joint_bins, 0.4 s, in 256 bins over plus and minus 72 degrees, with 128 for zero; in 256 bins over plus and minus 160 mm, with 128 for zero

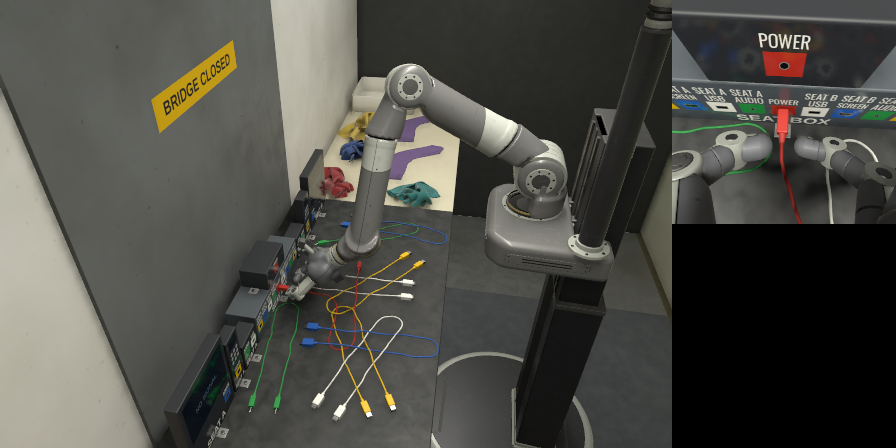R joints -1 54 24 118 -163 52 -132, 673 191 57, 74 6 -68, 6 -100 -3, 21, tips 0 -24 158, 30 126 155, 0 20 160, -30 126 156. Torso joints 868. Camera 225 1206 1047, 24 -78 -58, -96 -27 -3

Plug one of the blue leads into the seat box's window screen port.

111 122 127 130 158 141 104 46 128 128 128 128 128 128 128 128 128 128 128 128 127
